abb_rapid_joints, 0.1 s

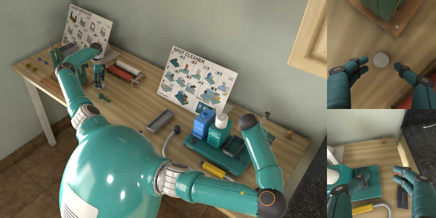R joints 74 112 -33 129 -96 69 -32, 491 -364 251, 64 -8 -77, -12 -99 0, 51, tips 0 -35 145, 12 34 146, -12 34 146. L joints 76 93 -67 59 -75 80 15, 472 637 42, -2 0 -100, 87 50 -2, 58, tips 0 38 145, 12 -37 147, -12 -37 147. Torso joints 416. Base. Camera -437 -585 1219, 56 45 -69, 63 -78 0
T_ROB_R: MoveAbsJ [74.0,111.9,-32.6,128.7,-96.3,68.8,-32.2], vmax, fine, tool0;
T_ROB_R: g_MoveTo 51.1;
T_ROB_R: Set_thumb [0.0,-34.5,145.5];
T_ROB_R: Set_index [11.5,33.8,146.3];
T_ROB_R: Set_middle [-11.5,33.7,146.2];
T_ROB_L: MoveAbsJ [76.3,92.9,-67.5,59.5,-75.5,80.5,15.0], vmax, fine, tool0;
T_ROB_L: g_MoveTo 57.9;
T_ROB_L: Set_thumb [0.0,37.5,145.4];
T_ROB_L: Set_index [11.5,-37.4,146.6];
T_ROB_L: Set_middle [-11.5,-37.5,146.7];
Set_torso [416.2];
Set_base [0.0,0.0,0.0];

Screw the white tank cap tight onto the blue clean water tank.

T_ROB_R: g_MoveTo 51.9;
T_ROB_R: Set_thumb [0.0,-34.8,145.5];
T_ROB_R: Set_index [11.5,34.1,146.3];
T_ROB_R: Set_middle [-11.5,33.9,146.2];
T_ROB_L: MoveAbsJ [74.3,92.1,-67.8,59.8,-75.0,77.9,15.3], vmax, fine, tool0;
T_ROB_L: g_MoveTo 47.8;
T_ROB_L: Set_thumb [0.0,34.0,144.9];
T_ROB_L: Set_index [11.5,-34.2,146.1];
T_ROB_L: Set_middle [-11.5,-34.2,146.1];
